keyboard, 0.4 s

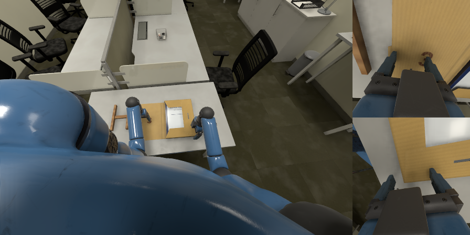R 125 768 299, -18 98 -7, -11 5 99, 94. L -248 794 399, 4 100 0, 100 -4 9, 76. Base. Camera 809, 0 88 47, 100 0 0

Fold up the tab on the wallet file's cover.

L> a3 r7 j1 x1
